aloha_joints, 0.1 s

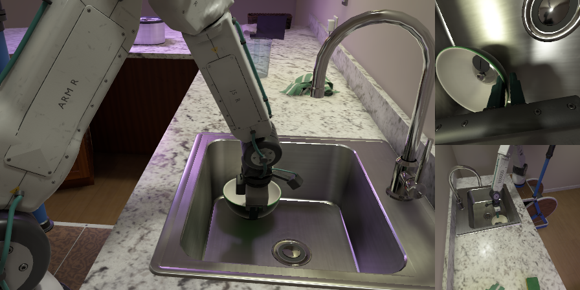R joints -45 30 121 38 21 7, 580 386 58, -2 29 -96, 5 -95 -30, 10. Camera 570 -387 610, -9 89 -44, 99 10 0
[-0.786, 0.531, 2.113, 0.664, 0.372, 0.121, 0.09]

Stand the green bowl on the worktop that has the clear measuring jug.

[-0.776, 0.453, 2.122, 0.581, 0.428, 0.203, 0.00]
